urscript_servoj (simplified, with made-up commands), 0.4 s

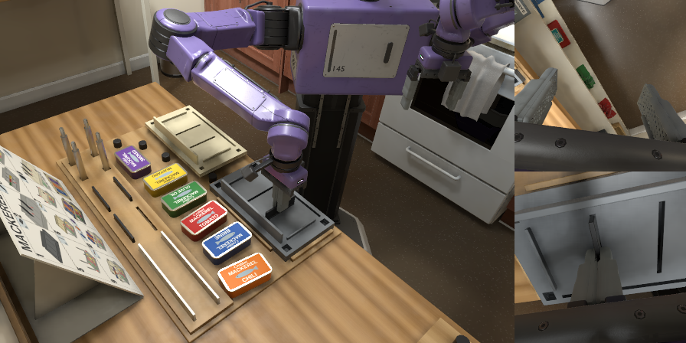R joints 112 55 58 113 -58 -86 -49, 462 -229 55, 0 0 -100, -79 -61 0, 4. L joints 142 40 69 123 100 100 -138, 345 97 258, 0 0 -100, 0 100 0, 94. Torso joints 749. Base. Camera 1132 -341 757, -74 6 -67, 4 100 4
right: servoj([1.9562, 0.9650, 1.0106, 1.9765, -1.0175, -1.5076, -0.8606])
right: rq_move(245)
left: servoj([2.4766, 0.6933, 1.2057, 2.1431, 1.7383, 1.7479, -2.4044])
left: rq_move(0)
set_torso([0.749])
set_base([0.000, 0.000, 0.0000])

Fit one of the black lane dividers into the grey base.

right: servoj([1.9377, 0.9600, 1.0051, 1.9662, -1.0333, -1.4871, -0.8720])
right: rq_move(254)
left: servoj([2.4763, 0.6924, 1.2056, 2.1422, 1.7383, 1.7477, -2.4045])
set_base([0.000, 0.000, 0.0005])
